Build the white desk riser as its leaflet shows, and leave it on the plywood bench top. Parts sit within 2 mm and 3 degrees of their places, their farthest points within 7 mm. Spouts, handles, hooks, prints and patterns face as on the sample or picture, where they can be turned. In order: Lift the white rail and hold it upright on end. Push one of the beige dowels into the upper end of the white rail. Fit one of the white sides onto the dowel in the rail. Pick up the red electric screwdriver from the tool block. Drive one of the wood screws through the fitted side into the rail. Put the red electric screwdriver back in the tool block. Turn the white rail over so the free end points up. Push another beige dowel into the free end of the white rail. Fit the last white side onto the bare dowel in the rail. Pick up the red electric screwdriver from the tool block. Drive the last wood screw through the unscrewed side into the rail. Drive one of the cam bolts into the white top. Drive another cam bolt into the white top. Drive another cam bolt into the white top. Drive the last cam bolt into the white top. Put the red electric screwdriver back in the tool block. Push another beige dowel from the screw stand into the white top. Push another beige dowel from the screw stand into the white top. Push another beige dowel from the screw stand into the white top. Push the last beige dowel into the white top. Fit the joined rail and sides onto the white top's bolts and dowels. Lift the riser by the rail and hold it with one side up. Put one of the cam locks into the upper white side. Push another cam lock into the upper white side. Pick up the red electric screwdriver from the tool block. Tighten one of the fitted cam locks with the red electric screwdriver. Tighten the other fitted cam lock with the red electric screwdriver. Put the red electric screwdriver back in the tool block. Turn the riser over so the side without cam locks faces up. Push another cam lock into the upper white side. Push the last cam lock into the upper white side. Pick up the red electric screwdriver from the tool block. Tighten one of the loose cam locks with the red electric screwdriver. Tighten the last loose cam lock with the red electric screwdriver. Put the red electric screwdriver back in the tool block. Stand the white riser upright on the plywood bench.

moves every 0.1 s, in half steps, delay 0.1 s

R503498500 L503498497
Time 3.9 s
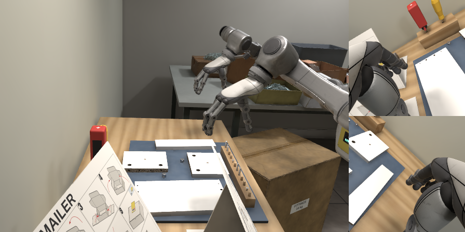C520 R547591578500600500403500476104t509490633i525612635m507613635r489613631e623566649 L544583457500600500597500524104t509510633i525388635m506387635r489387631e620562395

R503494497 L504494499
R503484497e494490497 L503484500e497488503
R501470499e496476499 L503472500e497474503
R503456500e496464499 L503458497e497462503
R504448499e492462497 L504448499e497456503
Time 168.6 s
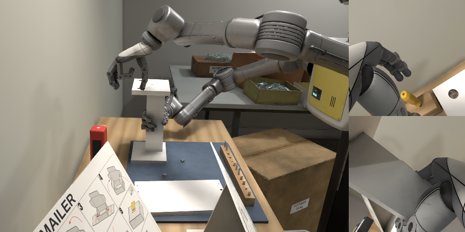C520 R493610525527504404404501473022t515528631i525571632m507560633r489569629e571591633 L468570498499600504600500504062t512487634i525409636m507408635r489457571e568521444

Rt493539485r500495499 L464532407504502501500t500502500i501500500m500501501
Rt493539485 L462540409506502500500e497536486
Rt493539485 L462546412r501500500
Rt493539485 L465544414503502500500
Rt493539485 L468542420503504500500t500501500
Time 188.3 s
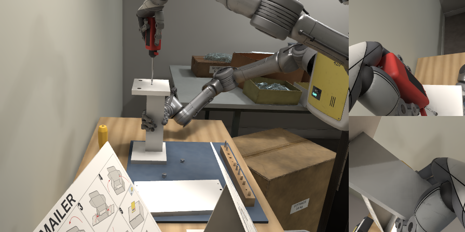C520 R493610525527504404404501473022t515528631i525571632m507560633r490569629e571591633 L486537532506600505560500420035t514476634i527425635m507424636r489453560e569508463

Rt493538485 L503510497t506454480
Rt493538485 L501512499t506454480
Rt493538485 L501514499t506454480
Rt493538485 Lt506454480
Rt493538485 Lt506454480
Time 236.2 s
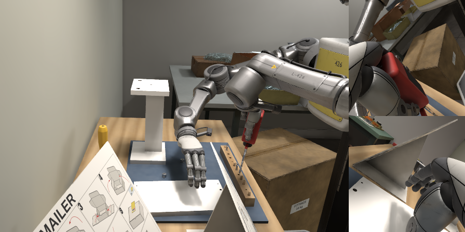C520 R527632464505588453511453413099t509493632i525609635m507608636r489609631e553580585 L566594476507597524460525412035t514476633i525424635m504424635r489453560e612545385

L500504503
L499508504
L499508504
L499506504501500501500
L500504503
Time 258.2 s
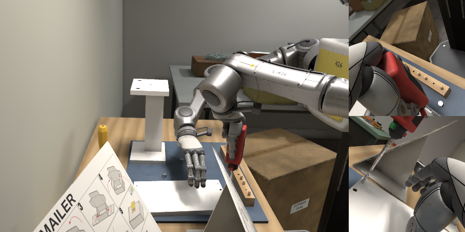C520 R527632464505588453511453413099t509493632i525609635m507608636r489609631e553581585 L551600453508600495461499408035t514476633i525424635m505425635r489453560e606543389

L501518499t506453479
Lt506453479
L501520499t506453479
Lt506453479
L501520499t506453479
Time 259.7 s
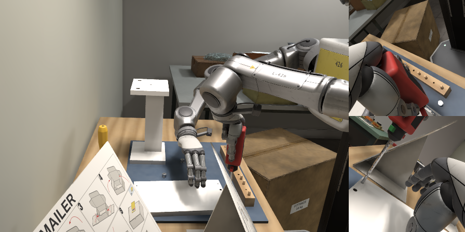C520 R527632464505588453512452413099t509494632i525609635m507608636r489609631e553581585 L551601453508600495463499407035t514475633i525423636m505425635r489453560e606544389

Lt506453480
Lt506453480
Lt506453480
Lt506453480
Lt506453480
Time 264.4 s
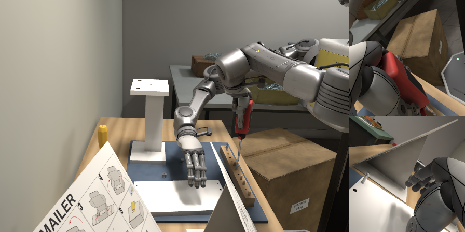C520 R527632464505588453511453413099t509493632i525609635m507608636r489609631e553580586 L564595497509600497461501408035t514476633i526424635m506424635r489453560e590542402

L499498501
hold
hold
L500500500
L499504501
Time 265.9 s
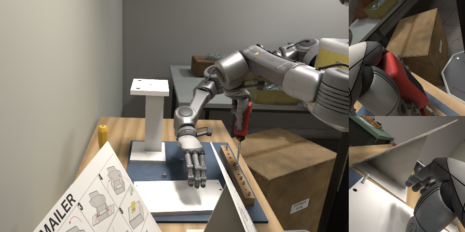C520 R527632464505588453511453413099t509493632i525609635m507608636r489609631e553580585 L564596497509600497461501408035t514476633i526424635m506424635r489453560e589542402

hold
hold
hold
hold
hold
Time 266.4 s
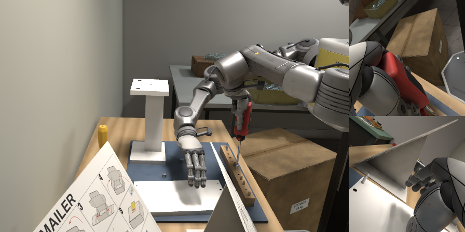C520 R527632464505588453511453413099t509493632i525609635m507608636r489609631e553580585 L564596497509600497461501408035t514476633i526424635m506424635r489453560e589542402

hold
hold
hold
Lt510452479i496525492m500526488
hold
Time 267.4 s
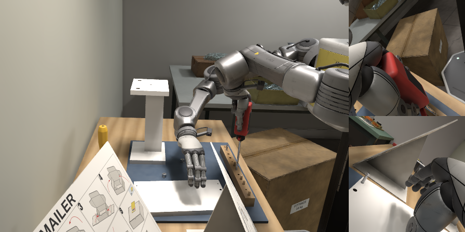C520 R527632464505588453511453413099t509493632i525609635m507608636r489609631e553580585 L564596497509600497461501408035t514476634i525424635m508424635r489453560e589542402

Lt511452479
Lt511452479
Lt511452479
Lt511452479
L501502501t512452479
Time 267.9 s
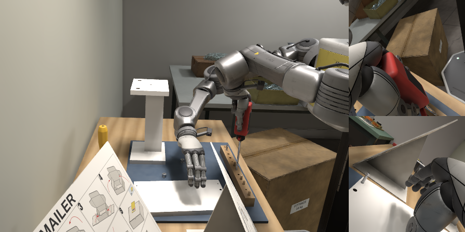C520 R527632464505588453511453413099t509493632i525609635m507608636r489609631e553580585 L564596497509600497461501408035t514476634i525424635m508424635r489453560e589542402

L501500501t512452479
L500494500t512452479
L500490500t512452478
L500484500t512452478
L501478501t512452478
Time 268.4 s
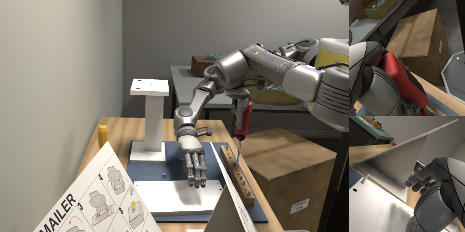C520 R527632464505588453511453413099t509493632i525609635m507608636r489609631e553580585 L564595497509600497461501408035t514476633i525424635m508424635r489453560e590541402

L501474501t512452478i498524492
L500470503t512452478
L499462501t512452478m498527487
L499454499t513452478
L492456491t513452478
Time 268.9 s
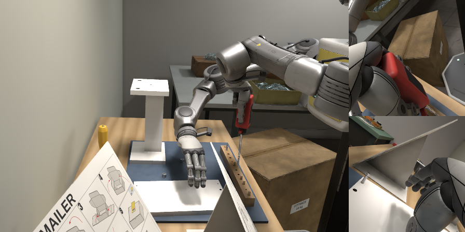C520 R527632464505588453511453413099t509493632i525609635m507608636r489609631e553580585 L564588497509600497461501408035t514476633i527424635m508424635r489453560e590537402

L482468481500500500500t513452478
L462494464t513452478e507498493
L449516450t513452478e507512490
L440530441500500503500t514452478e506520492
L443536441t514452478e503524494
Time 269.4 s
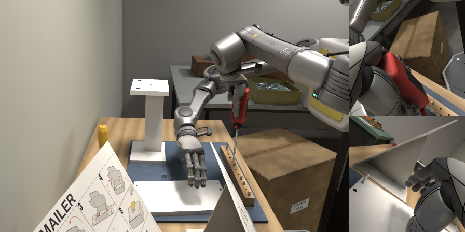C520 R527632464505588453511453413099t509493632i525609635m507608636r489609631e553580585 L555585489509600498461502408035t514476633i527424635m508424635r489453560e592538400

L454538452t514452478e499526499
L469536468t514452478e496524501
L486528486t514452478e499512501
L494518497t514452478
L499506501t515452478
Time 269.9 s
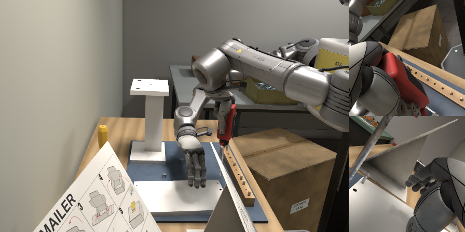C520 R527632464505588453511453412099t509493632i525609635m507608636r489609631e552580586 L547594479508600498461501408035t514476633i527424635m508424635r489453560e592542399

Lt515452478
Lt515452478
Lt515452477
Lt515452477
Lt516452477
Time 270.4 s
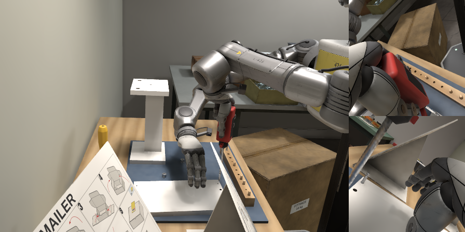C520 R527632464505588453511453413099t509493632i525609635m507608636r489609631e552581586 L547595479508600498461501408035t514476633i527424635m508424635r489453560e592542399

L500500503t516452477
L499504504t516452477
L499506504t516452477
L497506503t516452477
L499504501t516452477
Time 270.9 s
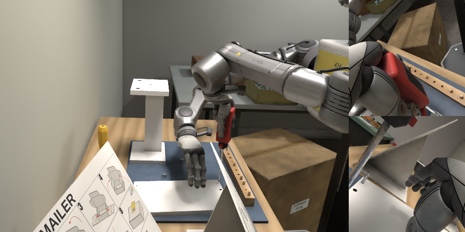C520 R527632464505588453511453413099t509493632i525609635m507608636r489609631e552581586 L546596480508600498461501408035t514476633i527424635m508424635r489453560e592543400

Lt516452477
Lt516452477
L500498503t516452477
Lt516452477
Lt516452477
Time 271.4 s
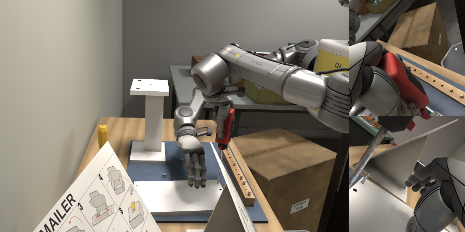C520 R527632464505588453511453413099t509493632i525609635m507608636r489609631e552581586 L546597480508600498461501408035t514476633i527424635m508424635r489453560e592543400

Lt516452477
Lt516452477
L500498500t516452477
L500500500t516452477
Lt516452477
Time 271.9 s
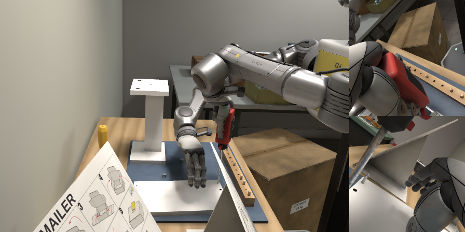C520 R527632464505588453511453413099t509493632i525609635m507608636r489609631e552581586 L546597480508600498461501408035t514476633i527424635m508424635r489453560e592544400

L499502501t516452477
L499504501t516452477
L499504501t516452477
L500502500t516452477
Lt516452477
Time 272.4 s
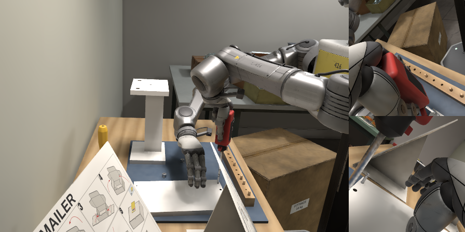C520 R527632464505588453511453413099t509493632i525609635m507608636r489609631e552581586 L546598480508600498461501408035t514475633i527424635m508424635r489453560e592544400

Lt516452477
Lt516452477
Lt516452477
Lt516452477
Lt516452477
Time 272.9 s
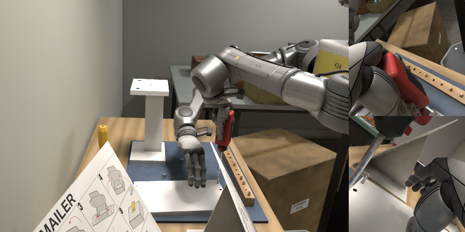C520 R527632464505588453511453413099t509493632i525609635m507608636r489609631e552581586 L546598480508600498461501408035t514475633i527424635m508424635r489453560e592544400

L500500503t516452477
L500504503t516452477
L500508500t516452477
L500510500t516452478
L500512500t516452478
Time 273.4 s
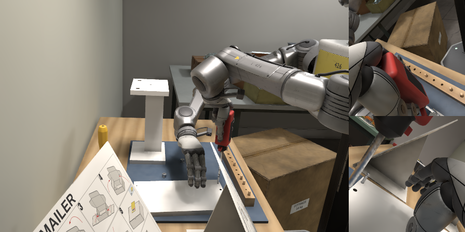C520 R527632464505588453511453413099t509493632i525609635m507608636r489609631e552581586 L546599480507600498461501408035t514475633i527424635m508424635r489453560e592545400

L500510500t516452478
L500506500t516452477
L500502500500500500500t516452477
L500500500t516452477
Lt516452477
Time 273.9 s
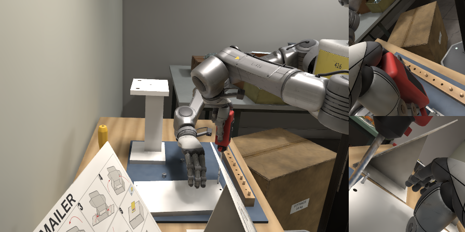C520 R527632464505588453511453413099t509493632i525609635m507608636r489609631e552581586 L546599480507600497461501408035t514475633i527424635m508424635r489453560e592545400

Lt516452478
Lt516452478
Lt516452477
Lt516452477
Lt516452477
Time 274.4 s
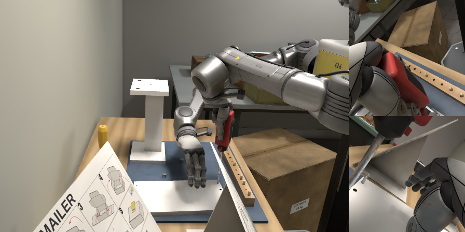C520 R527632464505588453511453413099t509493632i525609635m507608636r489609631e552581586 L546599480507600498461501408035t514475633i527424635m508424635r489453560e592545400

Lt516452477
Lt516452477
L500504503t516452477
L500506503t516452477
L500510500t516452477
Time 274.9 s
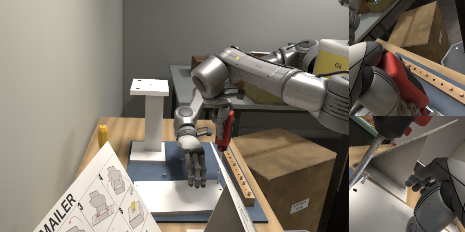C520 R527632464505588453511453413099t509493632i525609635m507608636r489609631e552581586 L546599480507600498461501408035t514475633i527424635m508424635r489453560e592545400

L500510500t516452477
L500512500t516452477
Lt516452477
L500514500t516452477
Lt516452477
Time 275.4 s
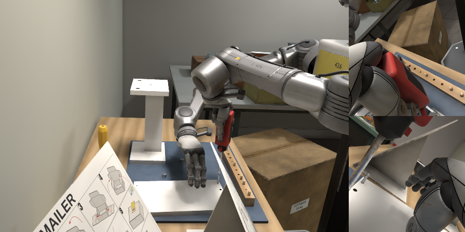C520 R527632464505588453512453413099t509493632i525609635m507608636r489609631e552581586 L546599480507600498462500408035t514475633i527424635m508424635r489453560e592545400

L500514500t516452477
L500516500t516452477
Lt516452477
L500516500t516452477
Lt516452477
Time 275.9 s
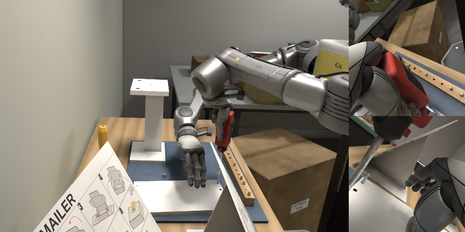C520 R527632464505588453512453413099t509493632i525609635m507608636r489609631e552581585 L546599480507600498462500408035t514475633i527424635m508424635r489453560e592545400

L500516500t516452477m497527487
L500516500t516452477
L500518500t516452478
Lt516452477m500526488
Lt506454480i497526492m501525490
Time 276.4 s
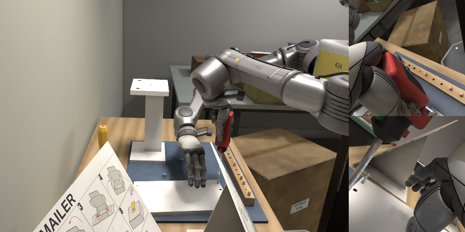C520 R527632464505588453512453413099t509493632i525609635m507608636r489609631e552581585 L546600480508600497462501408035t514475633i526424635m505424635r489453560e591545400

L500518500t506454479
L500518500t506454479m500525489
L500518500t506453479
L500520500t506454479
Lt506454479
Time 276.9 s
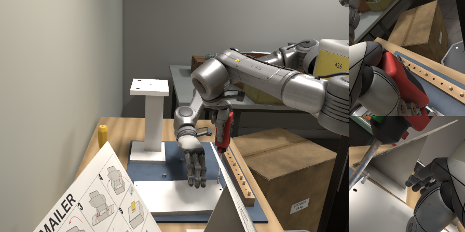C520 R527632464505588453512453413099t509493632i525609635m507608636r489609631e552581585 L546600480507600498462501407035t514475633i526424635m507424635r489453560e591546400

L500520500t506454479
L500520500t506454479
L500522500t506454479
L500526500t506454479
L501526499t506453479
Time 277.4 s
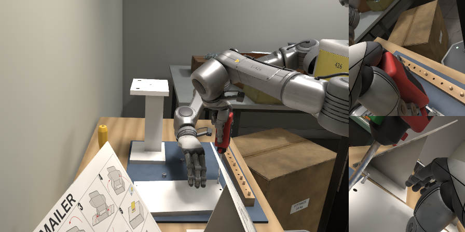C520 R527632464505588453512453413099t509493632i525609635m507608636r489609631e553581585 L546601480507600498462500407035t514475633i526424635m507424635r489453560e591546400

L501528499t506453480
Lt506453480
L500528500t506454480
Lt506454480
Lt506454480
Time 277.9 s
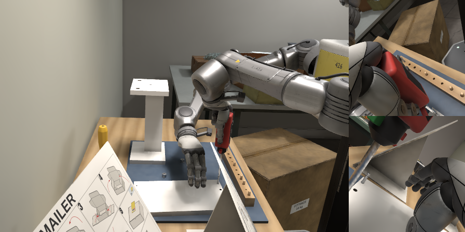C520 R527632464505588453512453413099t509493632i525609635m507608636r489609631e553581585 L546601480508600497463500407035t514475633i526424635m507425635r489453560e591546400

L500528497t506454480
Lt506454480
Lt506454480
Lt506454480
Lt506454480
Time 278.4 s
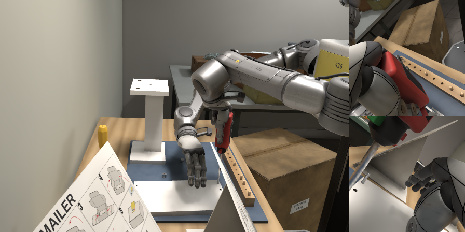C520 R527632464505588453512453413099t509493632i525609635m507608636r489609631e553581585 L546601480508600497463500407035t514475633i526424635m507424635r489453560e591546400

L501524499t506454480
L501518499t506454480
L500506500t506454480
L500488500t506454480e496488504
L503466509t506454480
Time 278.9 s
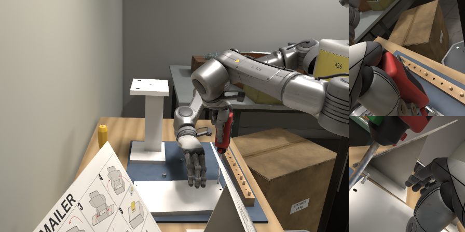C520 R527632464505588453511453413099t509493632i525609635m507608636r489609631e552581586 L546600480508600497462501407035t514476633i526424636m507424635r489453560e591545400

L507442521t506453480
L512426538t506453480
L516420557t506453480
L518430574t506453479e471466533
L522444587t506453479e468470539
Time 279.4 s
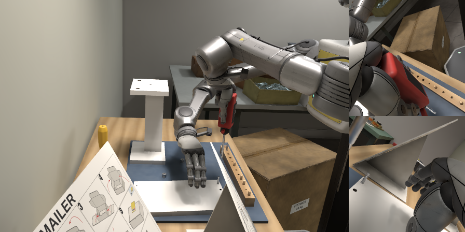C520 R527632464505588453511453413099t509493632i525609635m507608636r489609631e552580586 L549583491507600497461500408035t514476633i526424636m507424635r489453560e588537404

L525466595t506453479e464478546
L526486602503500500500t506453479e459490553
L526500605t506453479e456496559
L528508604t506453479e458500560
L528520601t506453479e458508563
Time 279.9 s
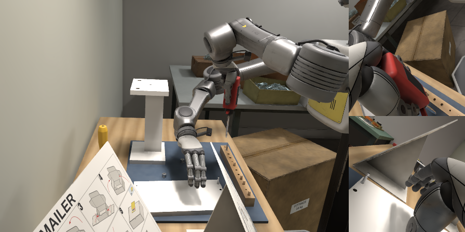C520 R527632464505588453511453413099t509493632i525609635m507608636r489609631e552581586 L556580517507600498461501408035t514476633i526424636m507424635r489453560e578533418

L525536595t506453479e461514563
L520546578t506453479
L515550555t506453479
L509540530t507453479
L504528510t507453479
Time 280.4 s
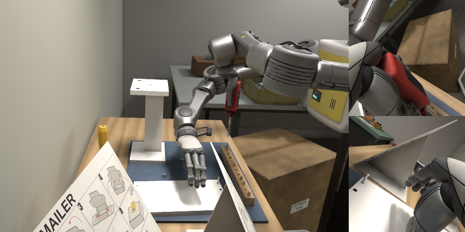C520 R527632464505588453511453413099t509494632i525609635m507608636r489609631e552581586 L561590534507600498461501408035t514476633i526424636m507424635r489453560e570537431

L500514500t507453479
Lt507453479
Lt507453479
Lt507453479
Lt507453479
L501500499t507453479
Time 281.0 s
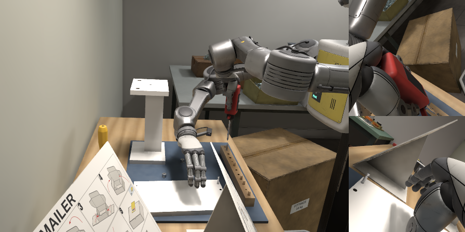C520 R527632464505588453511453413099t509493632i525609635m507608636r489609631e552581586 L561592535507600498461501408035t514476633i526424636m507424635r489453560e570539430

L503504500t507453479
L503508500t507453479
L503510500t507453479
L501508499t507453479
L501506499499500501500t507453479
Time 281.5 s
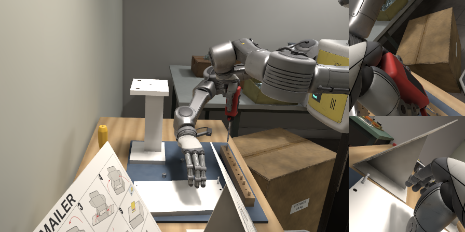C520 R527632464505588453511453413099t509493632i525609635m507608636r489609631e552581586 L561594535507600499461501408035t514476633i526424636m507424635r489453560e570540430

Lt507453479
Lt507453479
Lt507453479
Lt507453479
Lt507453479
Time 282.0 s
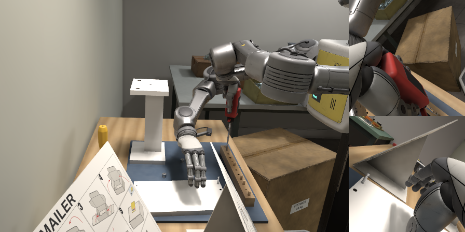C520 R527632464505588453511453413099t509493632i525609635m507608636r489609631e552581586 L561595535506600498461501408035t514476633i526424636m507424635r489453560e570540430

Lt508453479
Lt508453479
L500502500t508453479
L500504500t508453479
L501508501t508453479
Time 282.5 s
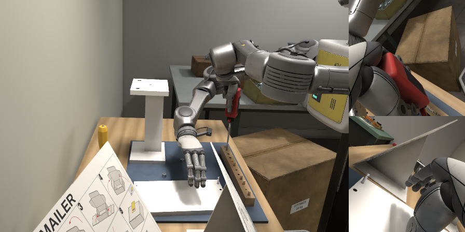C520 R527632464505588453511453413099t509493632i525609635m507608636r489609631e552581586 L561595535506600498461501408035t514476633i526424636m507424635r489453560e570540430

L500508500t508453479
L501508499t508453479
Lt508453479
Lt508453479
Lt508453479
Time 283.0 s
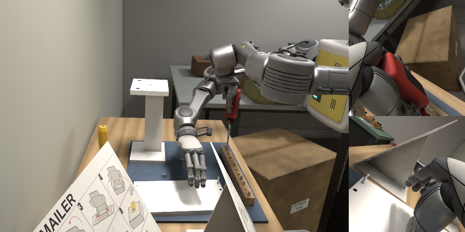C520 R527632464505588453511453413099t509493632i525609635m507608636r489609631e552581586 L561596535506600498461501408035t514476633i526424636m507424635r489453560e570541430

L500504500t508453479
Lt508453479
Lt508453479
Lt508453479
Lt508453479
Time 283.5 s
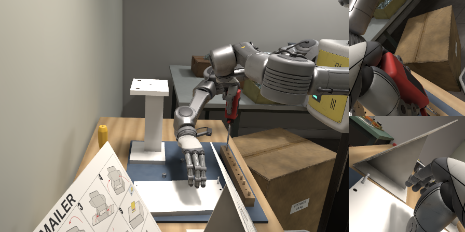C520 R527632464505588453511453413099t509493632i525609635m507608636r489609631e552581586 L561596535506600498461501408035t514476633i526424636m507424635r489453560e570541431

Lt508453479
Lt508453479
Lt508453479
hold
hold
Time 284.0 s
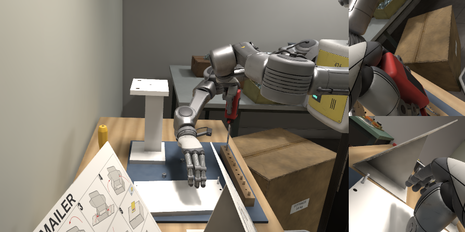C520 R527632464505588453511453413099t509493632i525609635m507608636r489609631e552581586 L561596535506600498461501408035t514476633i526424636m507424635r489453560e570541431

hold
hold
hold
hold
hold
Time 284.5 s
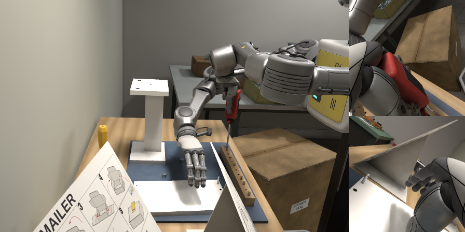C520 R527632464505588453511453413099t509493632i525609635m507608636r489609631e552581586 L561596535506600498461501408035t514476633i526424636m507424635r489453560e570541431

hold
hold
hold
hold
hold
